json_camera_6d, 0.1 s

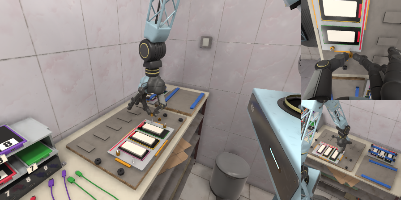R 8 52 722, 0 90 43, -85 -22 47, 10, tips 0 -18 176, 30 111 168, 0 15 178, -30 111 168. Camera 447, 1 -90 -43
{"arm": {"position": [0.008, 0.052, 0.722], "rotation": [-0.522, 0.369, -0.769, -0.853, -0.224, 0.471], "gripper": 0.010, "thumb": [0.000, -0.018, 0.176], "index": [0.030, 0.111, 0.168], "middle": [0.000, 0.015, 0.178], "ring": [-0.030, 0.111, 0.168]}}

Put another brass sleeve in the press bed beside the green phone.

{"arm": {"position": [0.007, 0.060, 0.720], "rotation": [-0.522, 0.364, -0.771, -0.853, -0.222, 0.473], "gripper": 0.000, "thumb": [0.000, -0.014, 0.174], "index": [0.030, 0.111, 0.168], "middle": [0.000, 0.009, 0.176], "ring": [-0.030, 0.110, 0.168]}}
